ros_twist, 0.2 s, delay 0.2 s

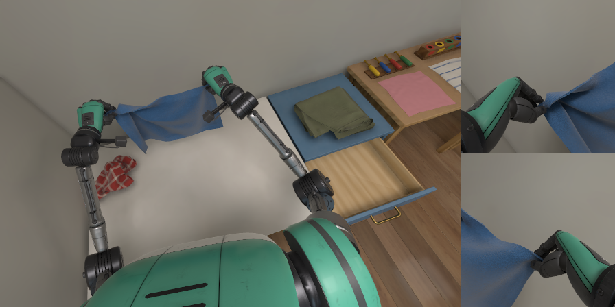R 661 -131 1189, 68 19 -71, 68 18 71, 0, tips 17 36 125, 22 49 125, 5 48 126, -12 47 121, -28 88 110. L 663 203 1193, 70 -12 -71, -69 13 -71, 1, tips 19 -37 125, 22 -54 127, 1 -52 126, -13 -47 122, -28 -49 109. Base. Camera 50 -70 1714, 51 -9 -86, -31 -95 -9

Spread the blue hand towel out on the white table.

right_twist: {linear: {x: 0.000, y: 0.000, z: 0.000}, angular: {x: 0.00, y: 0.00, z: 0.00}}
right_gripper: {position: 0.000}
right_thumb: {thumb_x: 0.000, thumb_y: 0.000, thumb_z: 0.000}
right_index: {index_x: 0.000, index_y: 0.000, index_z: 0.000}
right_middle: {middle_x: 0.000, middle_y: 0.000, middle_z: 0.000}
right_ring: {ring_x: 0.000, ring_y: 0.000, ring_z: 0.000}
right_little: {little_x: 0.000, little_y: 0.000, little_z: 0.000}
left_twist: {linear: {x: 0.000, y: 0.000, z: 0.000}, angular: {x: 0.00, y: 0.00, z: 0.00}}
left_gripper: {position: 0.000}
left_thumb: {thumb_x: 0.000, thumb_y: 0.000, thumb_z: 0.000}
left_index: {index_x: 0.000, index_y: 0.000, index_z: 0.000}
left_middle: {middle_x: 0.000, middle_y: 0.000, middle_z: 0.000}
left_ring: {ring_x: 0.000, ring_y: 0.000, ring_z: 0.000}
left_little: {little_x: 0.000, little_y: 0.000, little_z: 0.000}
cmd_vel: {linear: {x: 0.000, y: 0.000}, angular: {z: 0.00}}
